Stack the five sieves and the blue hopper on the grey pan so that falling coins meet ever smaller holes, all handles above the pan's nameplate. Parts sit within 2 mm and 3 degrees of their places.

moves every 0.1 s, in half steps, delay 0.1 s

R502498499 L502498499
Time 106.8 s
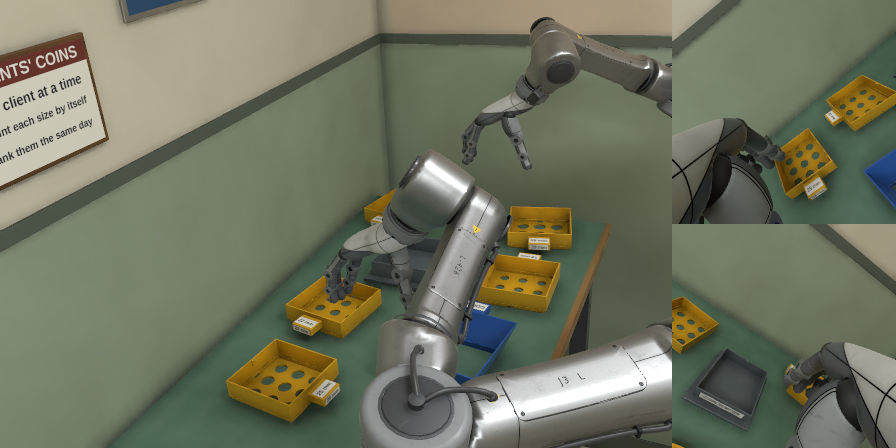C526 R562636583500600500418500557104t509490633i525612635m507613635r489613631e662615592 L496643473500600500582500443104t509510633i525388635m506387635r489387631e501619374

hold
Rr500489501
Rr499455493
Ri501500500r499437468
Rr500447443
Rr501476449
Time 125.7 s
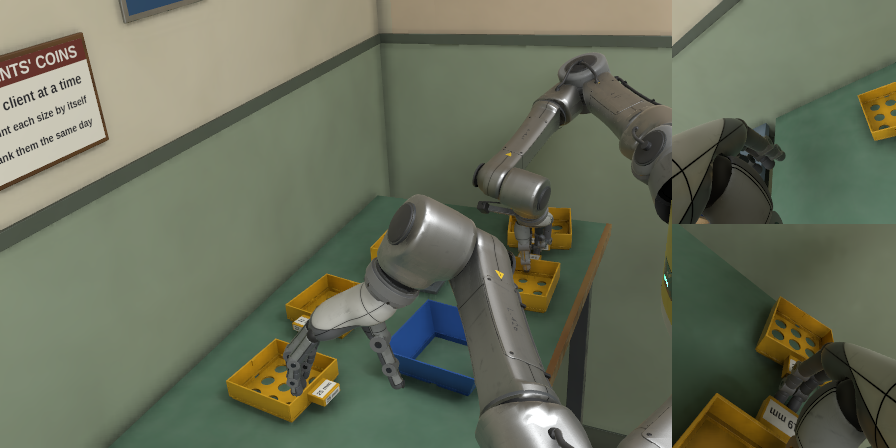C526 R580695583500600500545500589043t514521634i526580636m507581635r489544571e618611618 L484643429500600500599500485104t509510633i525388635m506387635r489387631e533619342

Rt500503500i500494500m500495500
Rt500503501i500499500m500495500
Rt500499500m500495500
Rt501508499i499494499m500496499
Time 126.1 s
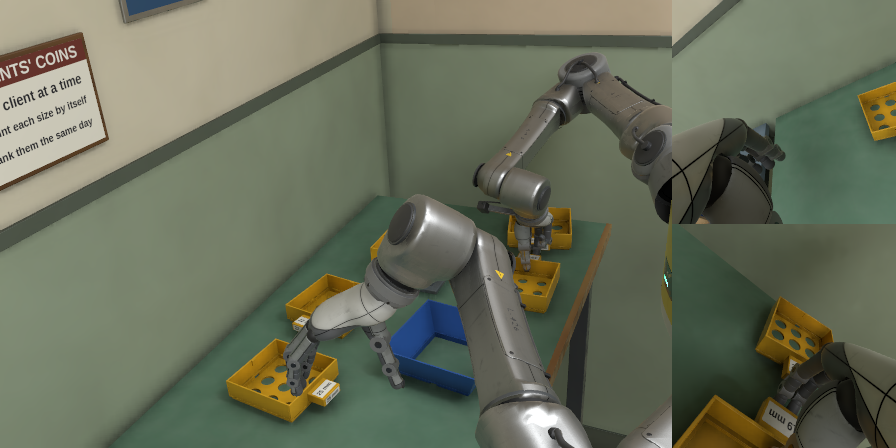C526 R580695583500600500545500589037t514523635i526576636m507575636r489544571e618611618 L484643429500600500599500485104t509510633i525388635m506387635r489387631e533619342

Rt502525493i498485496m499489495r500500498
Rt504540485i497479493m499483492r500500497
Rt505543483i497478493m499481492r500500497
R502486499t505543483i497477493m499480492r500500497
R502466499500502500500t505543483r500500497
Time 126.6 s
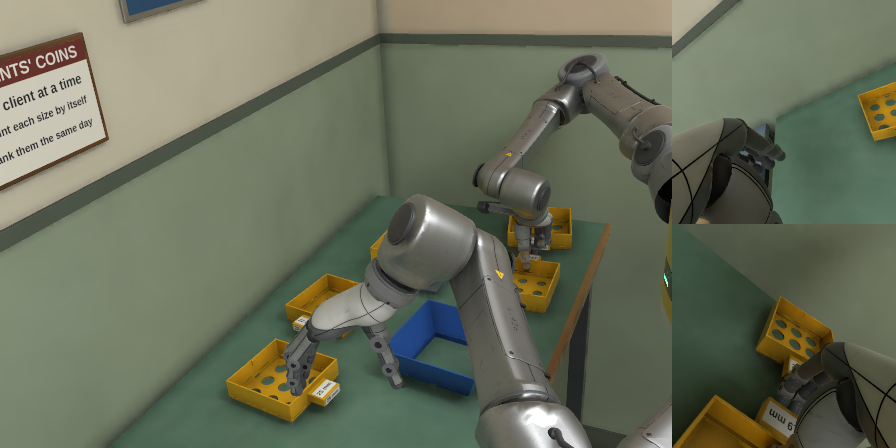C526 R580695583500600500545500589033t514525634i525573635m507574635r489544568e618611618 L484643429500600500599500485104t509510633i525388635m506387635r489387631e533619342

R492440497500510500500t505542483i497476492r500500497
R480420497500522500500t505543483r500501497
R469412496500532500500t505543482r500501497
R464416496500536500500t505543482r500501497e476486497
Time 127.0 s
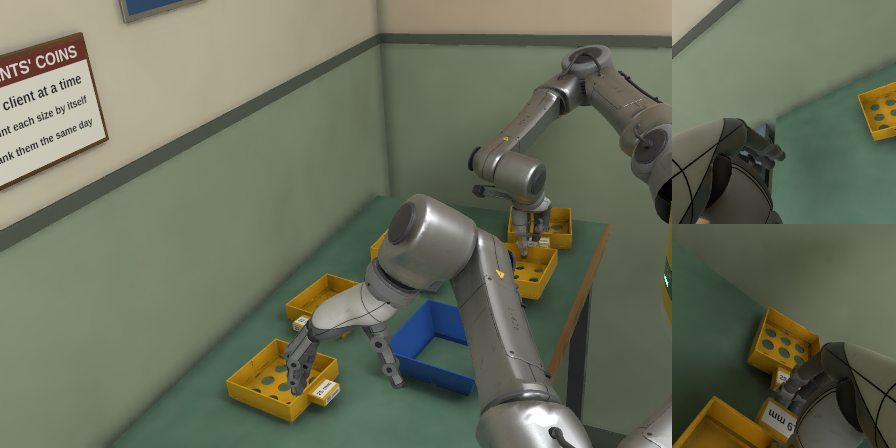C526 R578684583500600500551500586033t514525634i525573636m506573635r489544564e619606617 L485643429500600500599500485104t509510633i525388635m506387635r489387631e533619342

R463424494500538500500t504543482r500501497e464468491
R454446494500548500500t504543482e449466488
R442466492500560500500t504543483r500501499e438484489
R427486490500574500500t504543483r500501499e429502489
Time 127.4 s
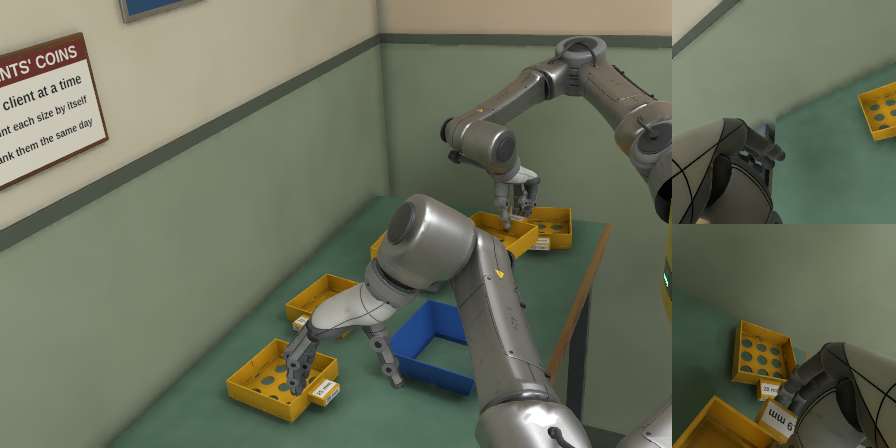C526 R569669582500600500574500567033t514525634i525573636m506573635r489545561e612601616 L484643429500600500599500485104t509510633i525388635m506387635r489387631e533619342

R416494489498584501500t504543482e424502483 L502498499
R411498489498590501500t504543482e430500482
R411496489501592502500t504543482e437510483
R419496490501586502500t504543482
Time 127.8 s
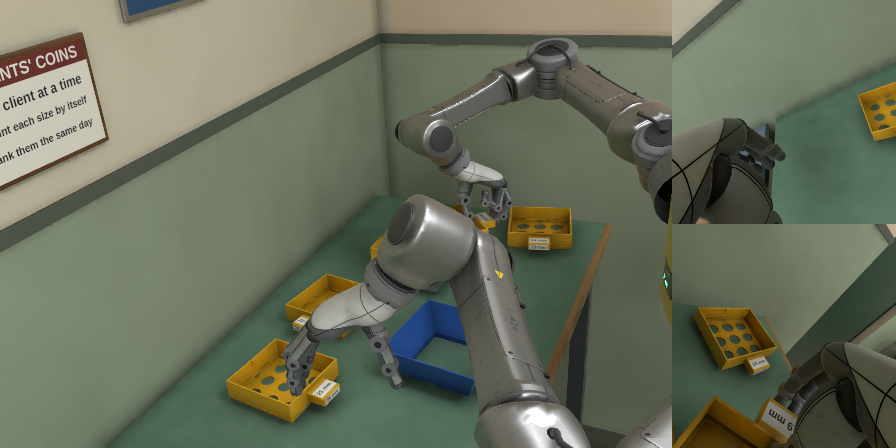C526 R552667580501600499599499515033t514525634i525573636m506573635r489546560e597601613 L484643429500600500599500485104t509510633i525388635m506387635r489387631e533619342

R430498491501574502500t504543482
R447498493500556504500t504543482
R463498494500540504500t503543482
R482498496500522504500t503543482
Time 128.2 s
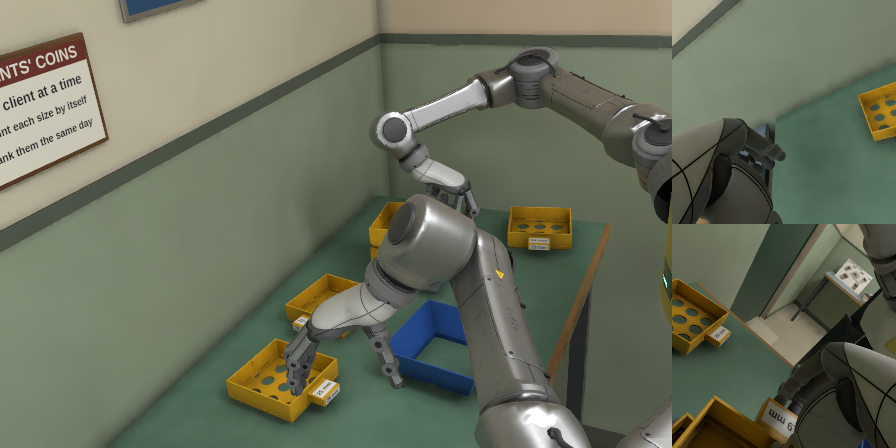C526 R537667579502600500592498462033t514525634i525573636m506573635r489546560e589604611 L484643429500600500599500485104t509510633i525388635m506387635r489387631e533619342

Rt503543482
R502498499t503543482
R502498499t503543482
R502500499t503543482
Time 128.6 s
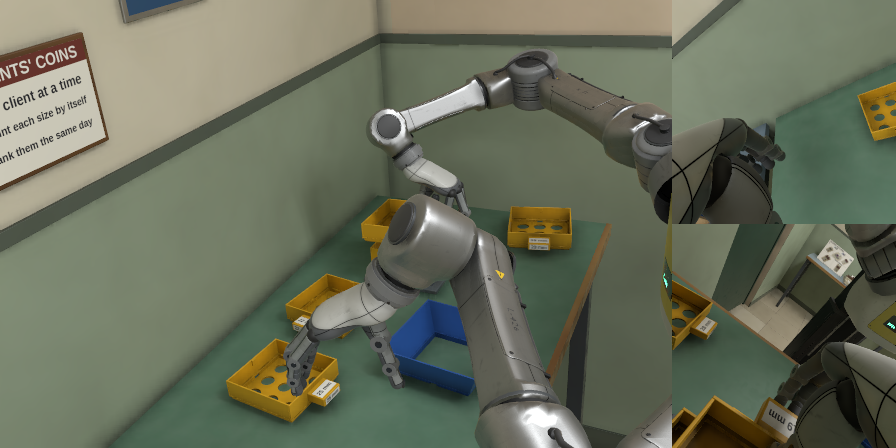C526 R534667579501600500588499453033t514525634i525573636m506573635r489546560e588605611 L485643429500600500599500485104t509510633i525388635m506387635r489387631e533619342

R507506505501500506500t503543482
R515516512501500511500t503543482
R520520517501500515500t503543482
R520520517500500513500t503543482
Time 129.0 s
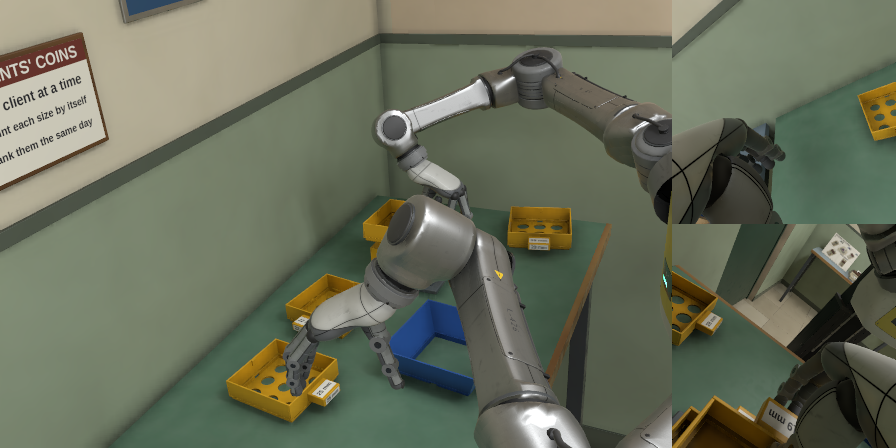C526 R536670581496600500588504453033t514525634i525573636m506573635r489546560e591605612 L484643429500600500599500485104t509510633i525388635m506387635r489387631e533619342

R514516511500500509500t502543482m500481492
R506512504t502543482
R502508499t502543482
R504504498t502543482
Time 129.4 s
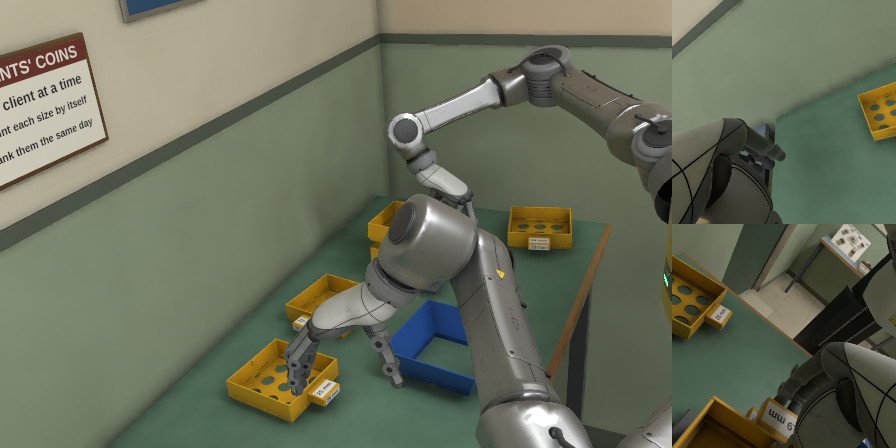C526 R538673583491600500588508453033t514525634i525573636m507574635r489546560e596604614 L485643429500600500599500485104t509510633i525388635m506387635r489387631e533619342

R506502499t502543482
R509500500t502543482
R509500500t502543482
R509498500t502543482
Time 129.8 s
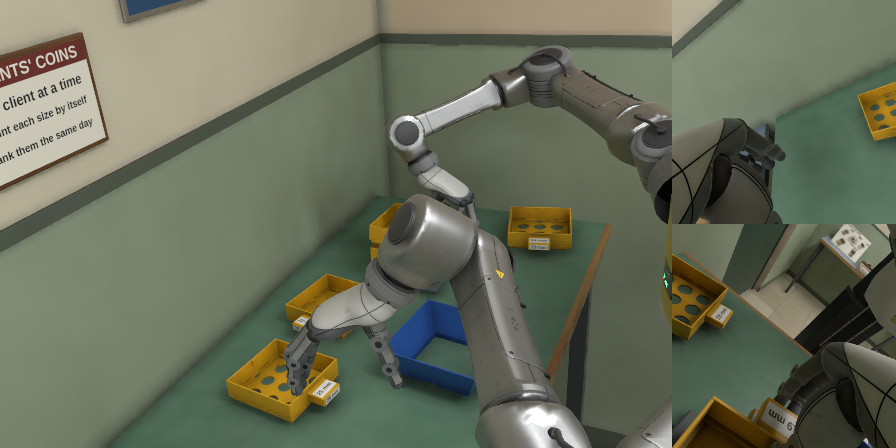C526 R539674583491600500588508453033t514525634i526573636m507574635r489546560e597605614 L485643429500600500599500485104t509510633i525388635m506387635r489387631e533619342

R504500500501500497500t502543482
R501502497504500494500t502543482i497477492
R498502496504500491500t502543482
R499502498503500492500t502543482
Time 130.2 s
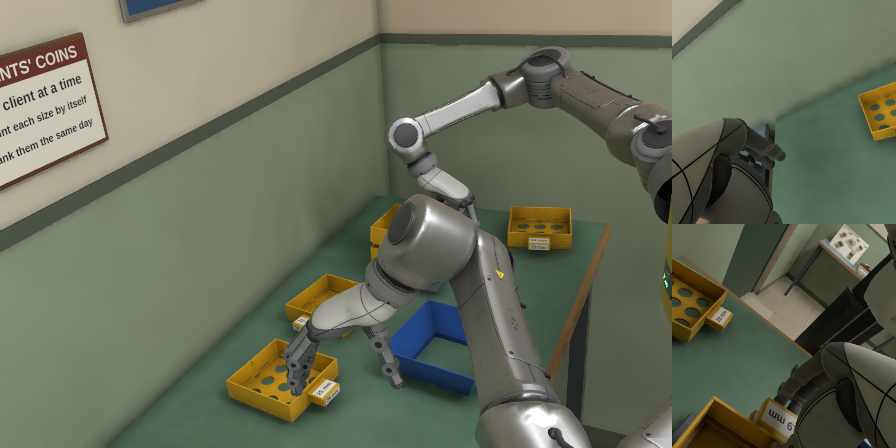C526 R539675583494600501588506453033t514525634i525573636m507573635r489546560e596605614 L484643429500600500599500485104t509510633i525388635m506387635r489387631e533619342

R498502496504500494500t502543482
R498500496504500495500t502543482
R498500496t501543482
R499498498t501543482
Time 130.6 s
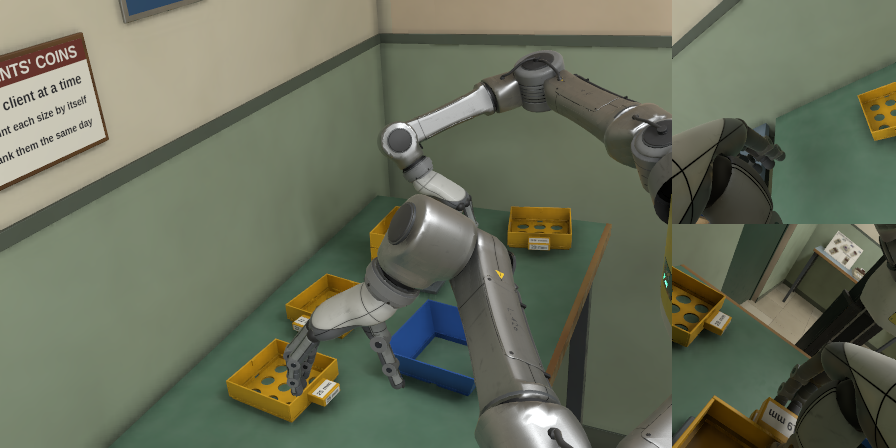C526 R538676583499600503588503453033t514525634i525573636m507574635r489546560e593606613 L484643429500600500599500485104t509510633i525388635m506387635r489387631e533619342

R499498498500498500500t501543482
Rt501543482
Rt501543482
Rt501542483
R502498499500500500500t500535488i498481494m500484494
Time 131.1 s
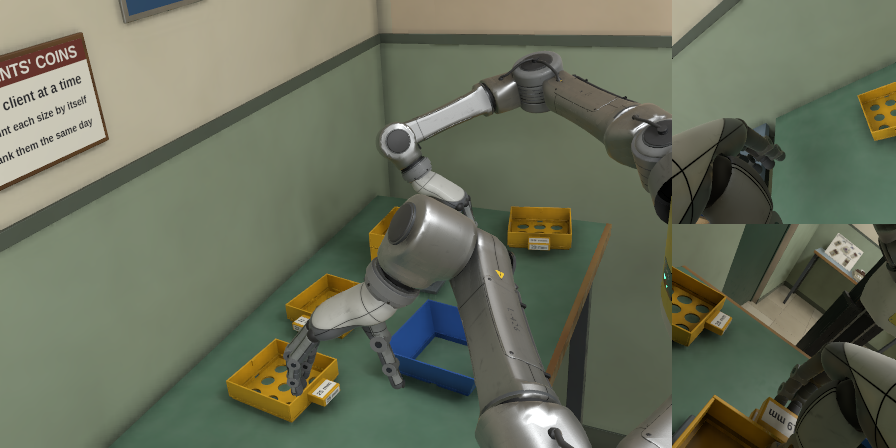C526 R538676583499600503589502454033t514525634i525573636m507574635r489546560e592607613 L485643429500600500599500485104t509510633i525388635m506387635r489387631e533619342

Rt499514497i499493498m500494498
Rt500499500i500501500m499500500
Rm499501500
Ri500501500
Rt500500499m500501500
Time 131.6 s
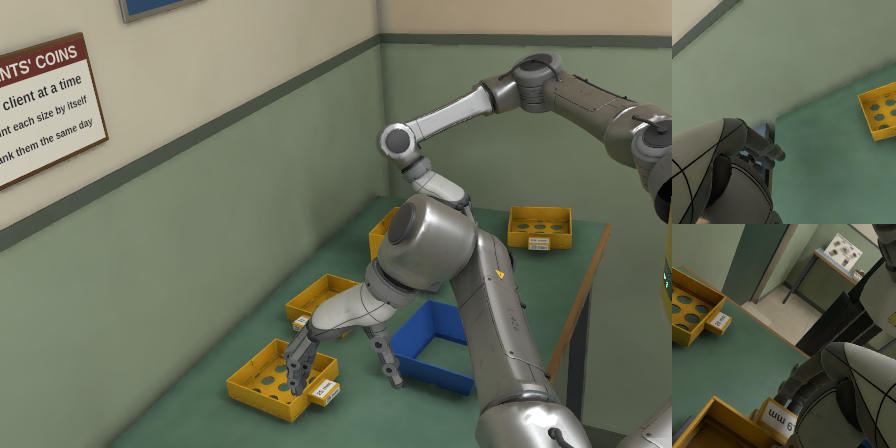C526 R538676583499600503589502454037t514522634i525575636m506575635r489546560e592607613 L485643429500600500599500485104t509510633i525388635m506387635r489387631e533619342

Rt500499500i500502500m500502500
Rt499495500i500506500m501506500r500499503
Rt499495500i500507500m501508500r500498506
Rt500498500i500504500m500505500r500497507
R504496498t500501500m500501500r500498507
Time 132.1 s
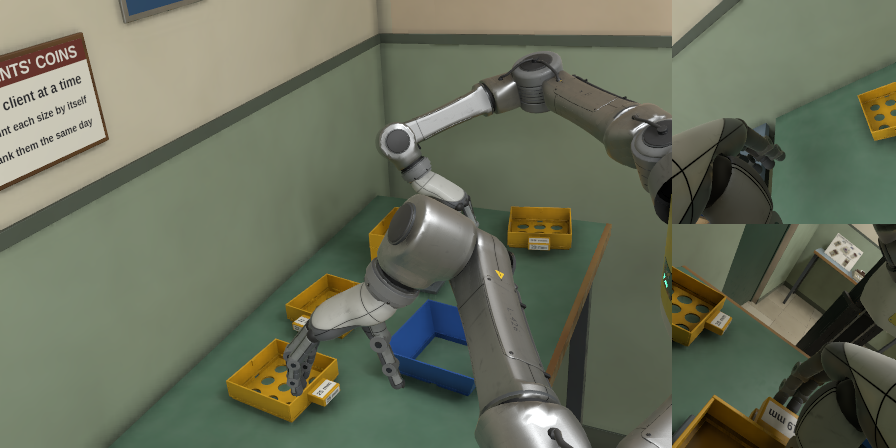C526 R538676583499600503589502454047t513518634i525581636m507581635r489545563e592607613 L484643429500600500599500485104t509510633i525388635m506387635r489387631e533619342

R502476499497500499500t500499500i500503500m500502500r500499505
R502454499
R498446496497504499500r500500502
R493454490496508497500
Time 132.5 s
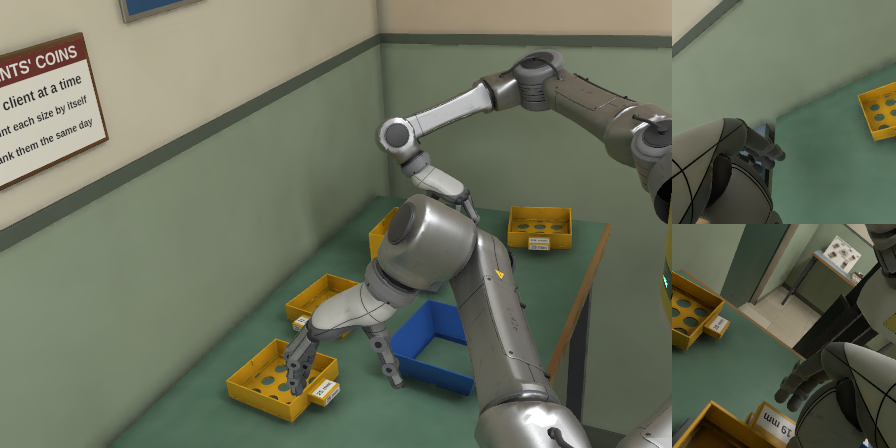C526 R538671583499600502589501454051t513518634i525584636m507584635r489543570e592605613 L484643429500600500599500485104t509510633i525388635m506387635r489387631e533619342

R476468474496518497500
R456482457497530499500e464502487
R431492439500548500500
R412498424501562502500
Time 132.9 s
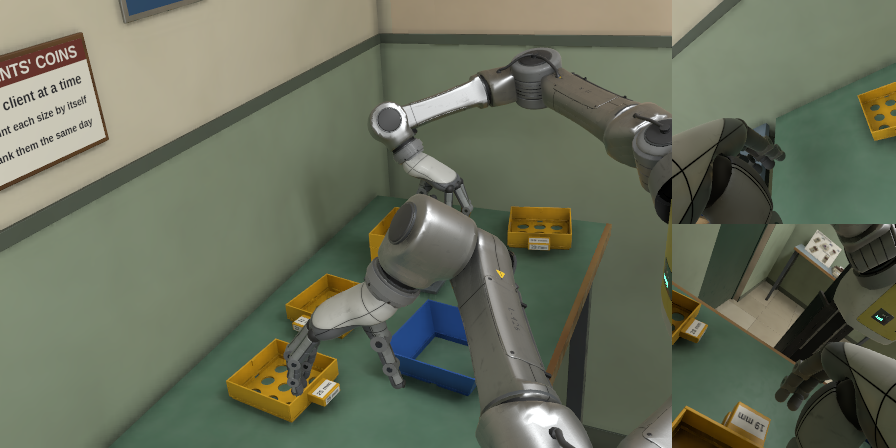C526 R533664578501600500582499443052t513517634i525585636m507585635r489543571e589604611 L485643429500600500599500485104t509510633i525388635m506387635r489387631e533619342

R403508420501568502500
R400514423499570503500
R399524426499570503500
R396532429499570503500
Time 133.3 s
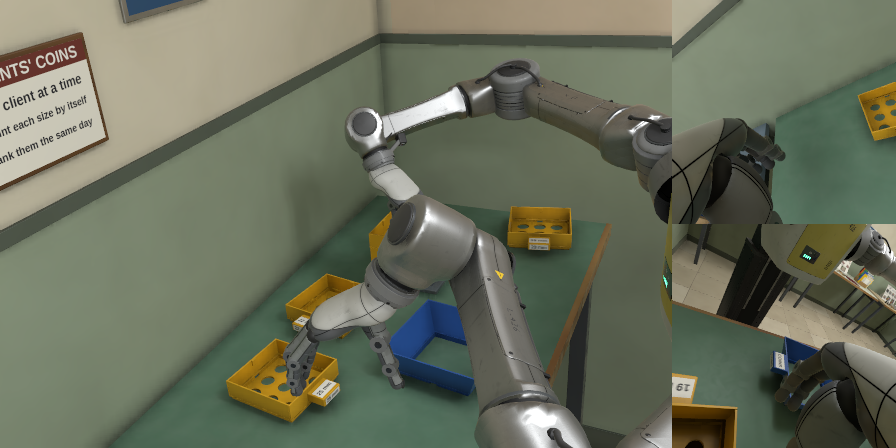C526 R513666563501600500548500412052t513517634i525585636m507585635r489543571e577608606 L484643429500600500599500485104t509510633i525388635m506387635r489387631e533619342

R393538436499570503500
R390538439500570504500
R389538442500572504500
R389538446500572504500
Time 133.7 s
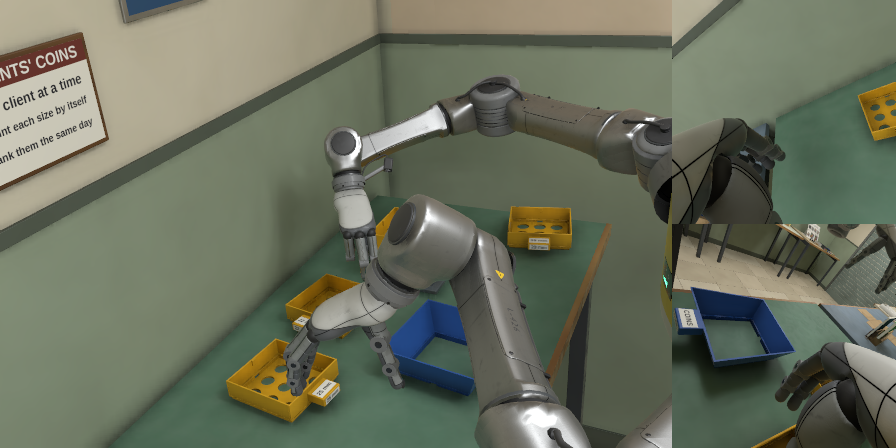C526 R490673550502600500500500400052t513517634i525585636m507585635r489543571e566614600 L484643429500600500599500485104t509510633i525388635m506387635r489387631e533619342

R395534453500568504500
R407530460500560504500
R429522471501548506500
R451516483503536505500
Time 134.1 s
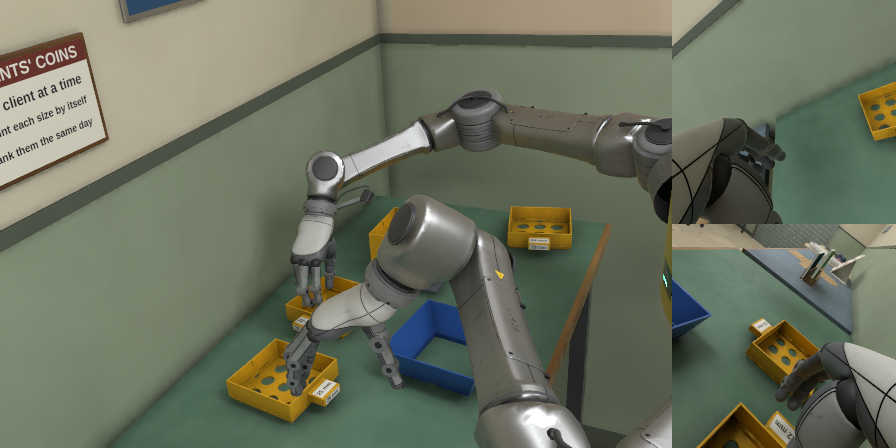C526 R468681541502600499454500411052t513517634i525585636m507585635r489543571e556618592 L484643429500600500599500485104t509510633i525388635m506387635r489387631e533618342

R475506490502520504500
hold
R500500500
hold
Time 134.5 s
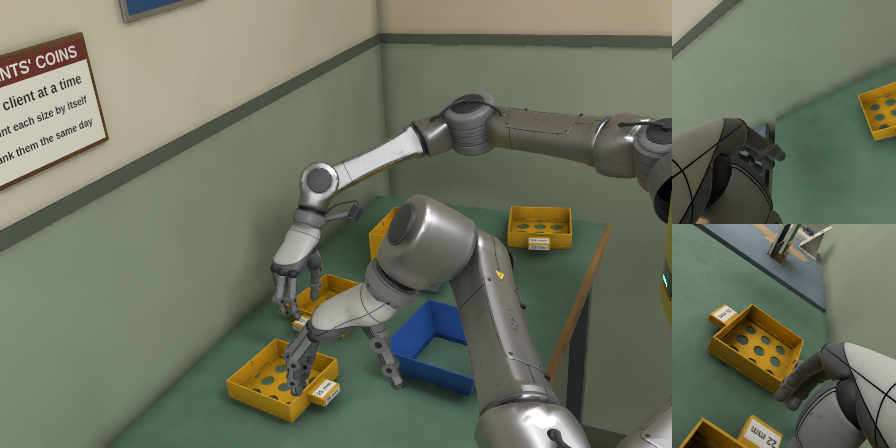C526 R461683538501600500440501420052t513517634i525585636m507585635r489543571e553617588 L484643429500600500599500485104t509510633i525388635m506387635r489387631e533618342

R503500501
R503514501
R502530499
R502542499
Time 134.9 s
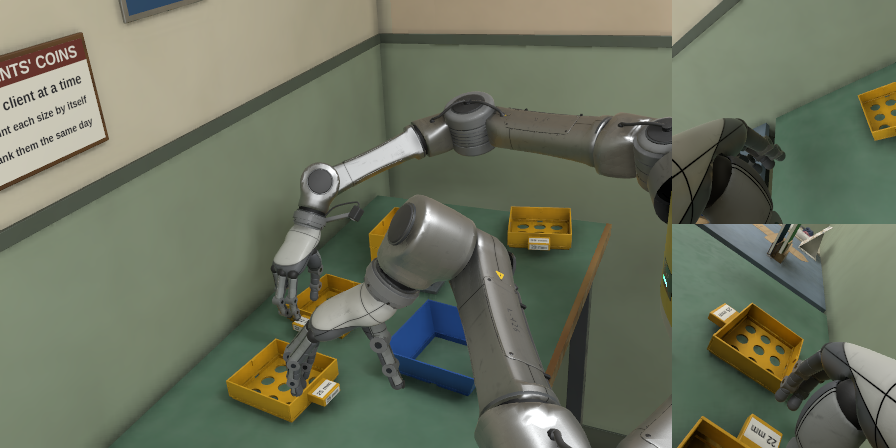C526 R461684539501600500440500420052t513517634i525585636m507585635r489543571e553618589 L484643429500600500599500485104t509510633i525388635m506387635r489387631e533618342

R502542499
R504538500
R504526498
R503514501
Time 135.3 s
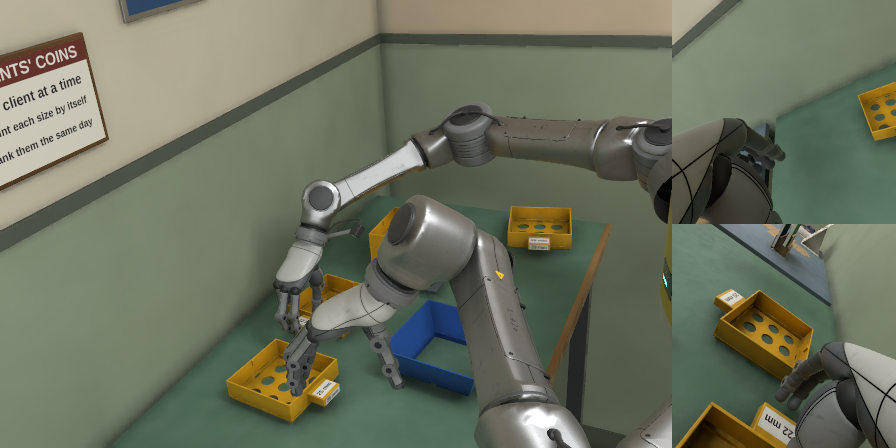C526 R461693538501600500440500420052t513517634i525585636m507585635r489543571e552623588 L484643429500600500599500485104t509510633i525388635m506387635r489387631e533618342

hold
hold
R502496499
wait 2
Rt501504500i500496499m500497500
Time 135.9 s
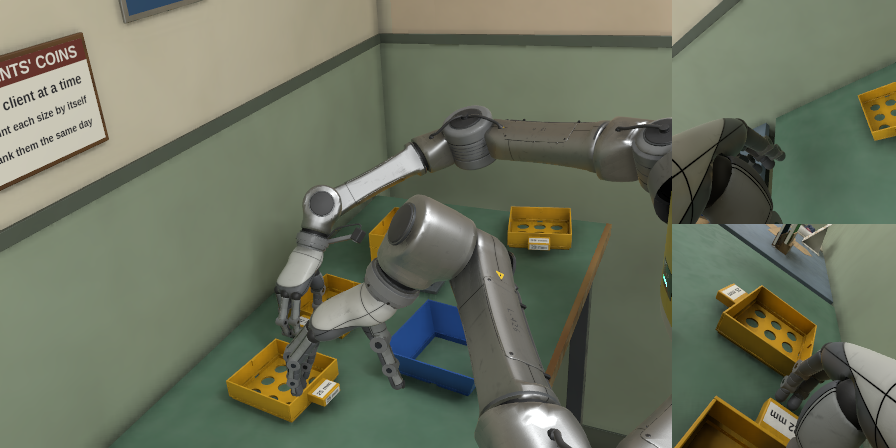C526 R461695539501600500440500420052t513517634i525585636m507585635r489543571e552625588 L484643429500600500599500485104t509510633i525388635m506387635r489387631e533618342

Rt501505500i500494499m500495500
Rt501505500m500495500
Rt501504500i500496500m500495500
Rt501504500i500496500m500495500
Rt500498500m500495500
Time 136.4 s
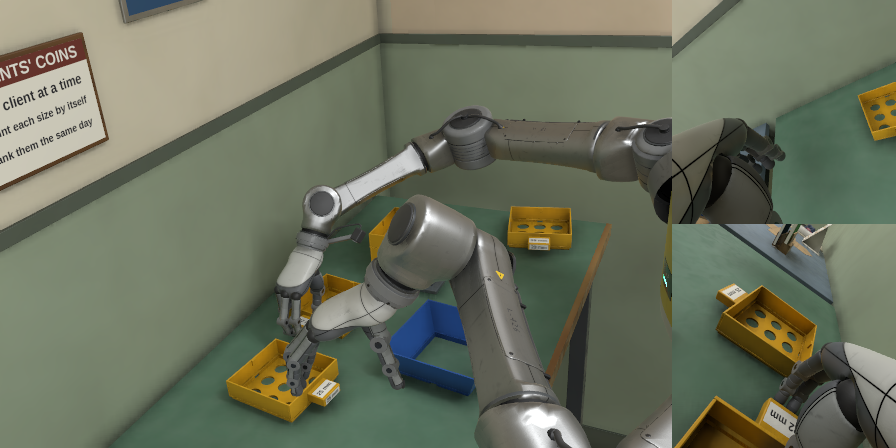C526 R461695539501600500440500420042t514522634i525579635m507579635r489543571e552625588 L484643429500600500599500485104t509510633i525388635m506387635r489387631e533618342

Ri500496500m500495500
Ri500496500m500499500
Ri500496500m500501500
Ri500496500
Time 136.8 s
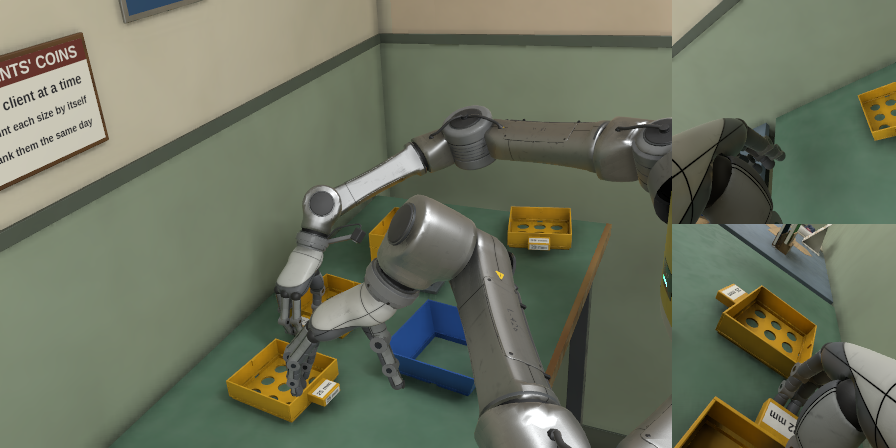C526 R461695538501600500440500420039t514520634i525574635m507575636r489543571e552625588 L484643429500600500599500485104t509510633i525388635m506387635r489387631e533618342

Rt501508499i500498500m500496499
Rt502525495i499491498m499487496r500501498
Rt504539488i498484495m499481493r500500497
Rt504542484i497479492m499480491r500500497
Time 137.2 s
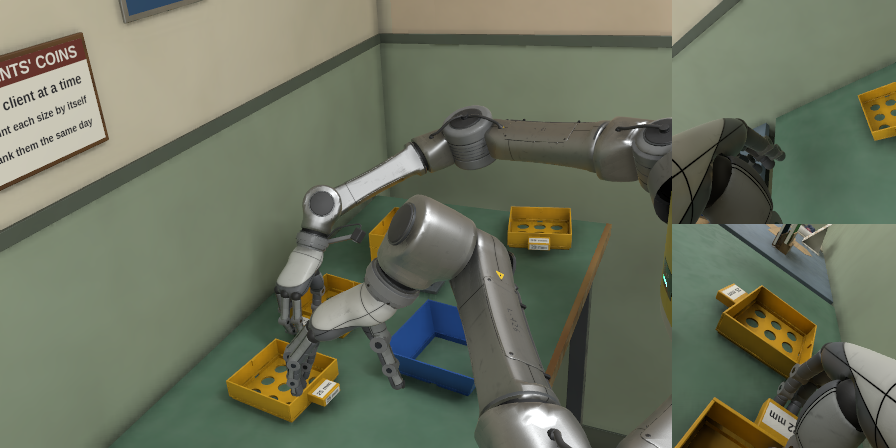C526 R461695539501600500440500420034t514523634i526573635m507573635r489544570e552625588 L484643429500600500599500485104t509510633i525388635m506387635r489387631e533618342

R504488500t505543484i497477492m499478491r500500497
R504466500t504542484r500500497e500478500
R509440504500494500500t504542484r500500497e499464503
R521416510500486500500t505543483r500501497
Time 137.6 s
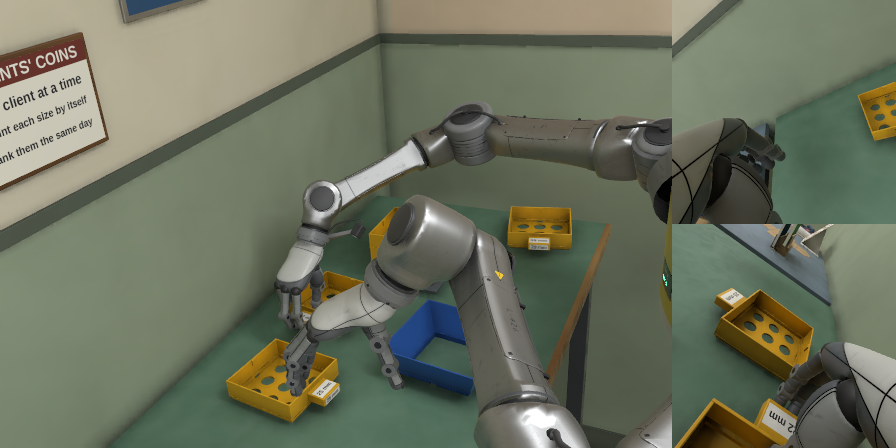C526 R461691539500600500440500420033t514523634i526572635m507572635r489543566e553622588 L484643429500600500599500485104t509510633i525388635m506387635r489387631e533618342

R531398518500480500500t505544483r500501497
R540382520500474500500t505544483r500501497
R546388524499470498500t504544482r500501497
R547408526499470498500t504544482
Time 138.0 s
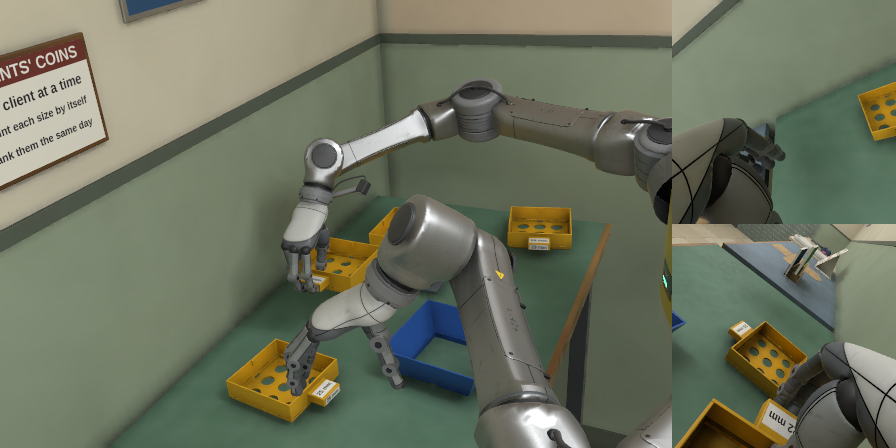C526 R468670542499600500454499411033t514523634i526571635m507572635r489545562e557612592 L484643429500600500599500485104t509510633i525388635m506387635r489387631e533619342

R557440532501462497500t504544482r500501499
R578468543501446497500t504543483r500502499
R601486556501432497500t504543483
R613494563499426498500t504543483
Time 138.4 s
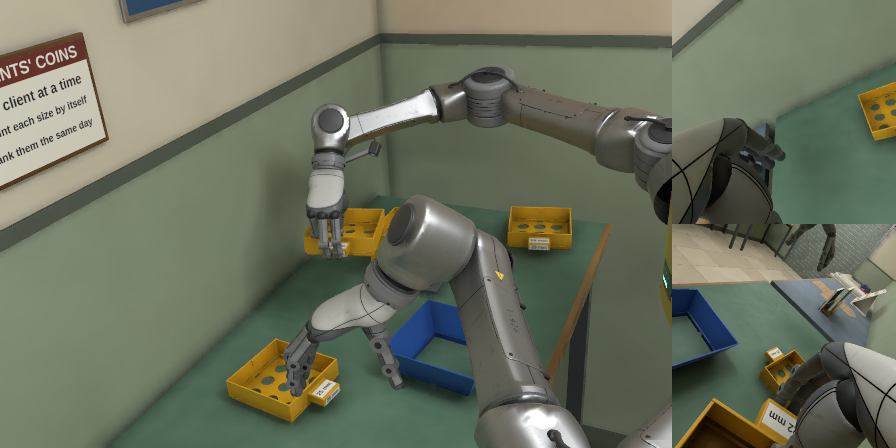C526 R481659550499600500484500401033t514523634i526572635m507572635r489547560e563607597 L484643429500600500599500485104t509510633i525388635m506387635r489387631e533619342

R617496566501422497500t504543483
R617496566501420497500t504543483
R618496563501420497500t504543483
R618496563503420496500t504543483
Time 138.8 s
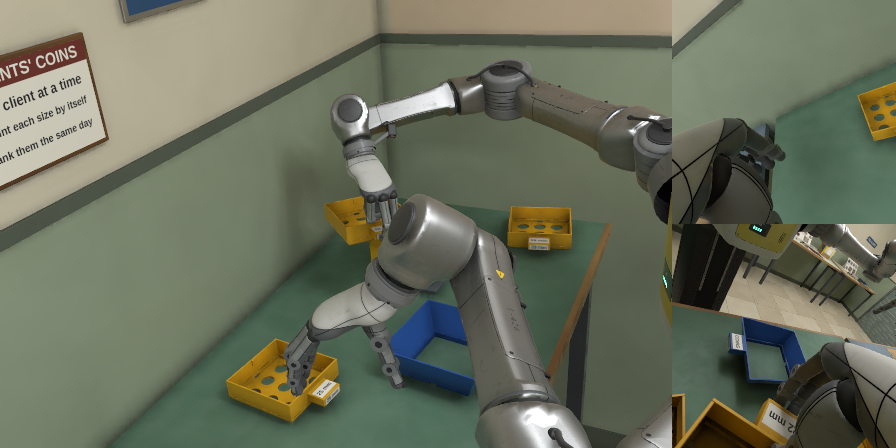C526 R505659563498600499539500408033t514523634i526572635m507572635r489547560e573606604 L484643429500600500599500485104t509510633i525388635m506387635r489387631e533619342

R612498562503424496500t504543483
R601496556502432495500t504543483
R585496547502442495500t504543482
R564496532501456497500t504543483
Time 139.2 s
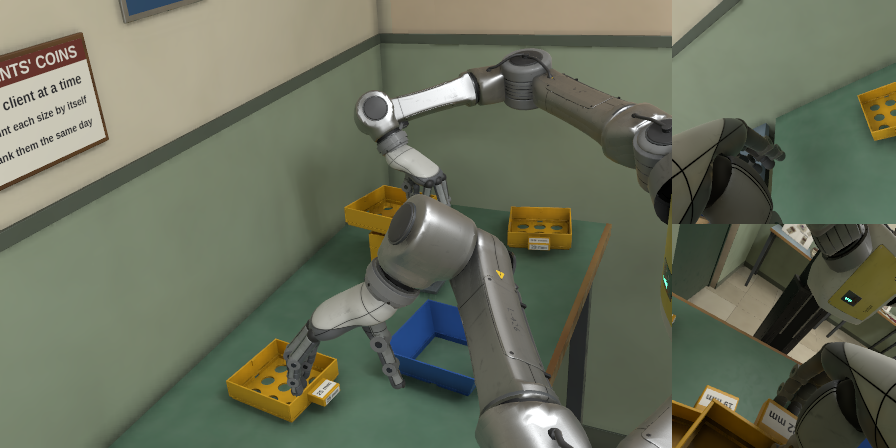C526 R527658575499600499579500438033t514523634i526572635m507572635r489547560e584603609 L485643429500600500599500485104t509510633i525388635m506387635r489387631e533619342

R541498519501472497500t504543483
R521498510t503543483
Rt503543483e494492496
Rt503543483
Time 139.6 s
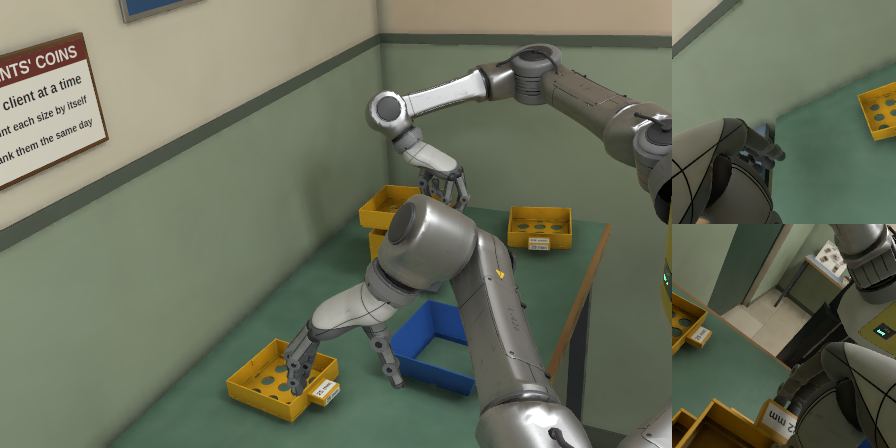C526 R534658579500600499588499453033t514523634i526572635m507572635r489547560e589602611 L485643429500600500599500485104t509510633i525388635m506387635r489387631e533619342

Rt503543483
Rt503543483
R505502502502500504500t503543483
R513510509500500509500t503543483
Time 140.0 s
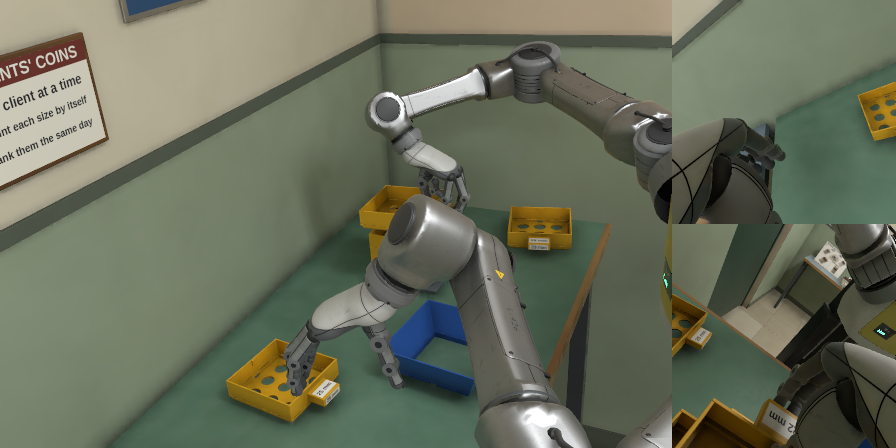C526 R534658579501600499588499453033t514523634i526572635m507572635r489547560e589601611 L484643429500600500599500485104t509510633i525388635m506387635r489387631e533619342

R520518517498500514500t503543483
R523520519499500516500t503543483
R519520515500502513500t503543483
R510516506t503543483m499480492
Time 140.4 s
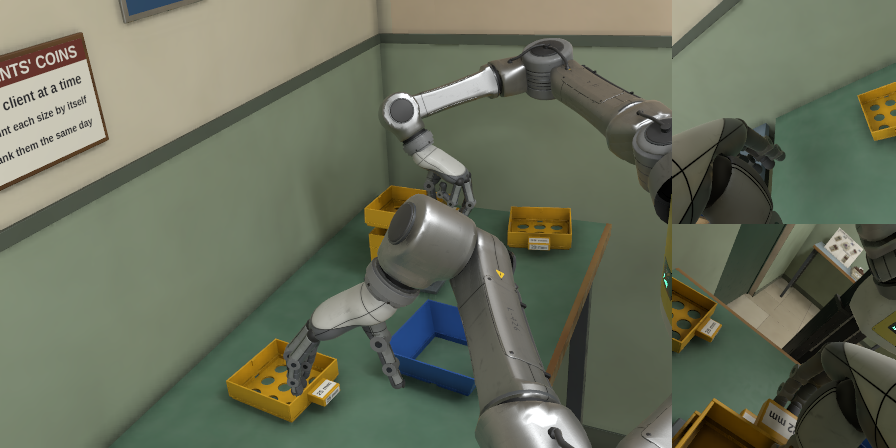C526 R538663582492600499588507452033t514523634i526572635m507572635r489547560e596600613 L485643429500600500599500485104t509510633i525388635m506387635r489387631e533619342

R504510500499500503500t503543483
R502506499t503543483
R506504499t503543483
R509502500t503543483
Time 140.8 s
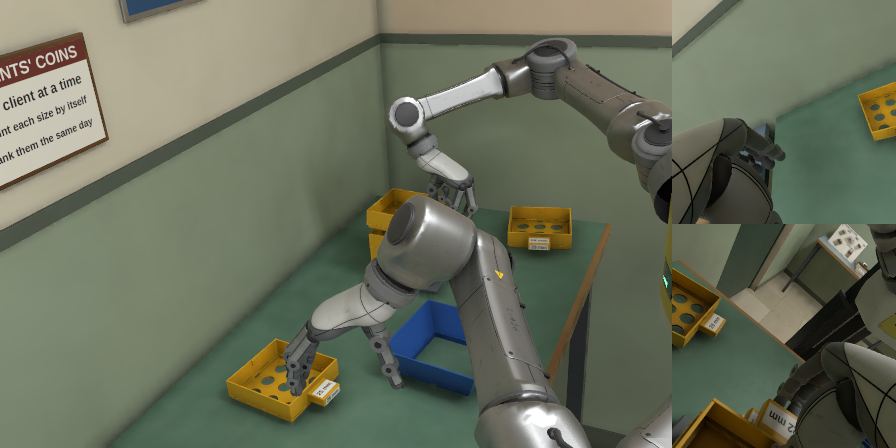C526 R538665583490599499587509452033t514523634i526572635m507572635r489547560e599601614 L484643429500600500599500485104t509510633i525388635m506387635r489387631e533619342

R510498502t503543483
R510498502t502543483
R506500499502500499500t502543483
R501500497503500496500t502543483
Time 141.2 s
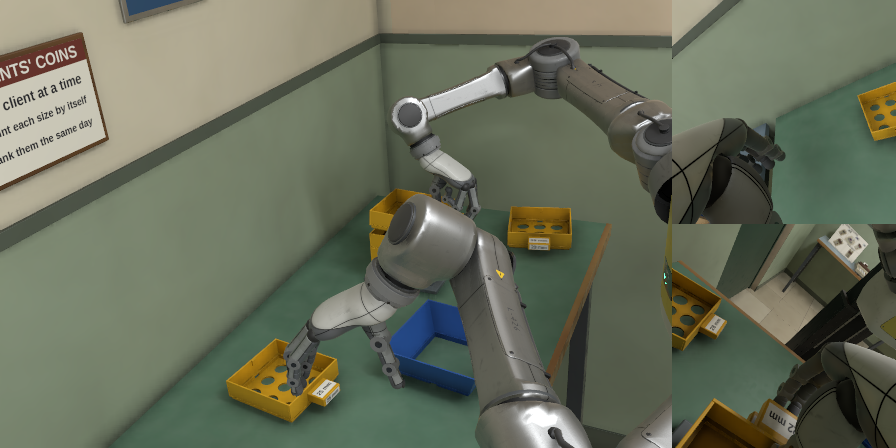C526 R540666583489599499587509452033t514523634i526572635m507572635r489547560e600600614 L484643429500600500599500485104t509510633i525388635m506387635r489387631e533619342

R499502498503500492500t502543483
R499502498503500492500t502543483
R498502496504500494500t502543483
R498500496504500494500t502543483
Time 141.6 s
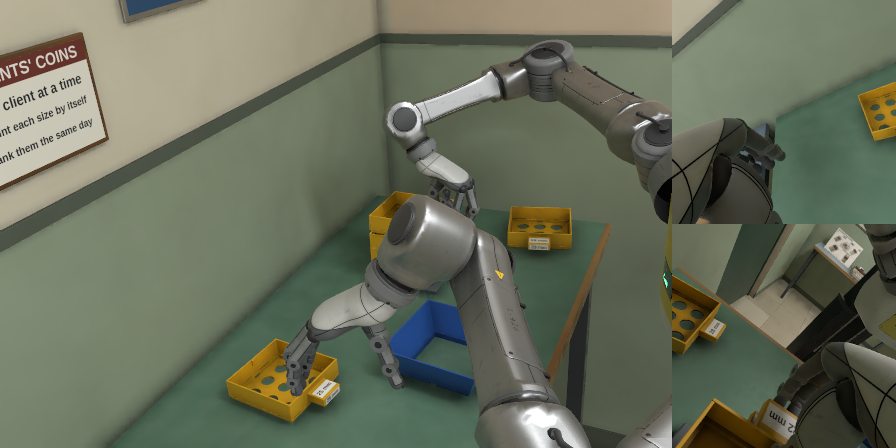C526 R539667583495600501588505452033t514523634i526572635m507572635r489547560e597601613 L484643429500600500599500485104t509510633i525388635m506387635r489387631e533619342

R498500496t502543483
R499498498t502543483
Rt502543483
Rt502543483
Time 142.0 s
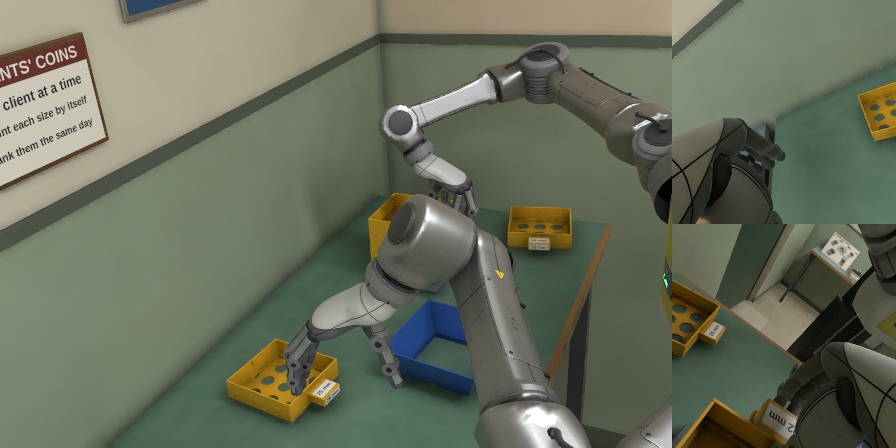C526 R539667583497600501588503452033t514523634i526572635m507572635r489547560e595602613 L484643429500600500599500485104t509510633i525388635m506387635r489387631e533619342

R501496497t502543483
Rt502543483
Rt502543483
Rt502543483
R502498499500500500500t500525493i498488497m500488496
Rt500502500i500499500m500499500
Rt500499500i500501500m500501500
hold
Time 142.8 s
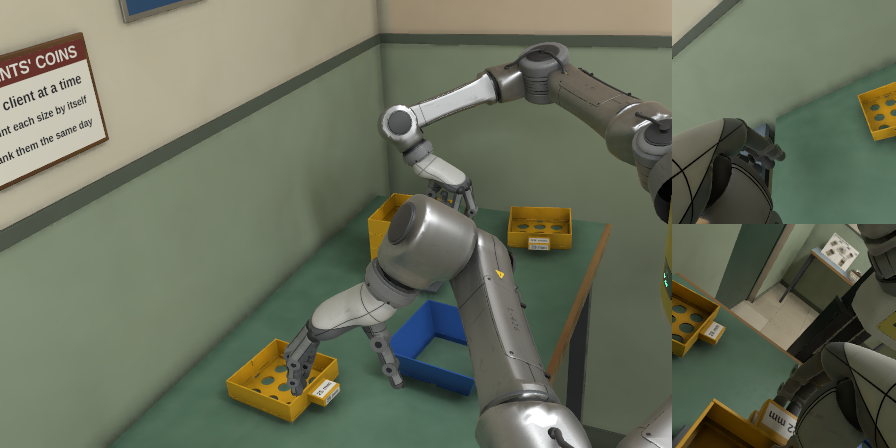C526 R539667583498600501588503452035t514521634i526573635m507573636r489547560e595602613 L484643429500600500599500485104t509510633i525388635m506387635r489387631e533619342

Rt500500499i500501500m500501500
Ri500501500
Rt500497500i500504500m500504500
Rt499496500i500508500m500509500r500498505
Rt500497500m500507500r500497507
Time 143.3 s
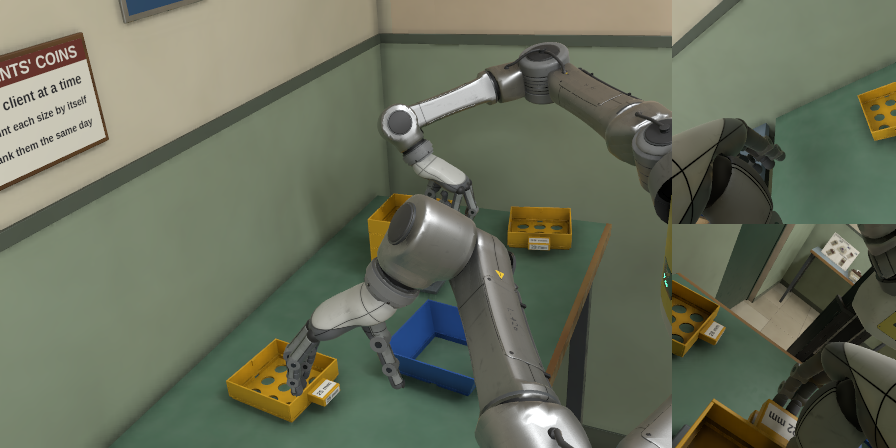C526 R539667583497600501588503452041t513519634i526576635m507576636r489547560e595602613 L484643429500600500599500485104t509510633i525388635m506387635r489387631e533619342

Rt500501500i500504500r500497507
R502488499t500501500i500502500m500502500r500499506
R502468499499500498500t500499500i500503500m500503500
R500452496498498496500i500503500r500500503
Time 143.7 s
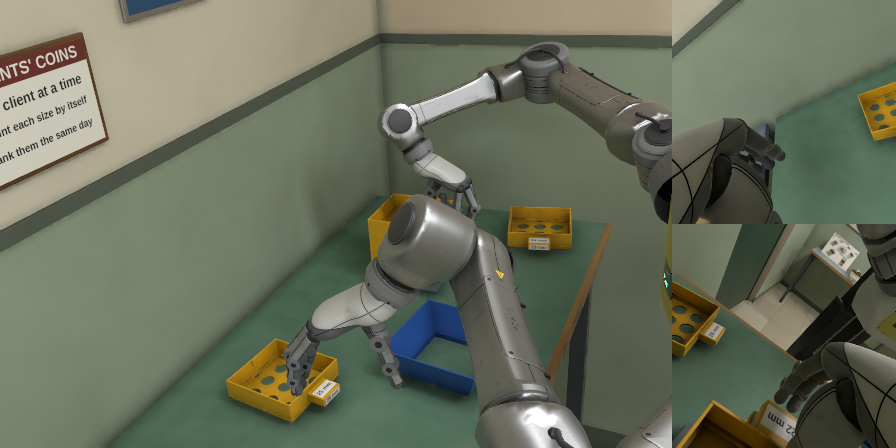C526 R539666583497600501588503452049t513518634i526582636m507583636r489544569e595602613 L484643429500600500599500485104t509510633i525388635m506387635r489387631e533619342

R496450493497496495500
R490458485498488496500
R481474472499476498500
R467486449500456500500e432496472
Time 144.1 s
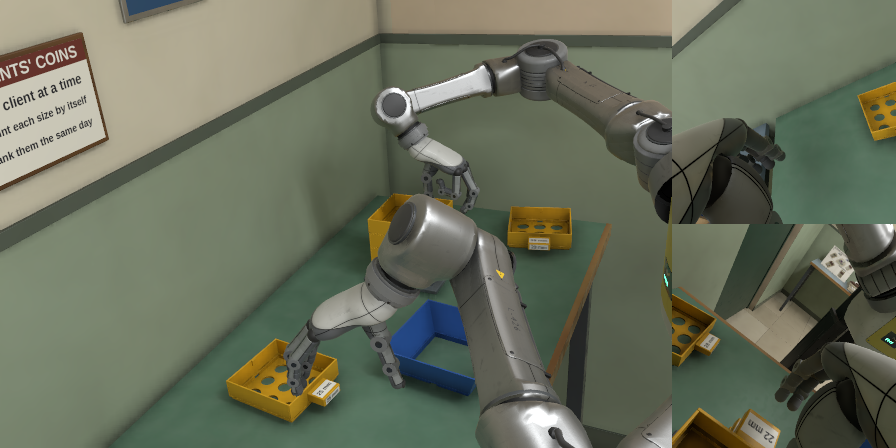C526 R537657581500600499591500458053t513516634i526585635m507585636r489544571e593600612 L485643429500600500599500485104t509510633i525388635m506387635r489387631e533619342

R449494423500434500500e399474448
R437496404502418499500e380450424
R435498399503412501500e383436407
R436504400501412502500e393432397
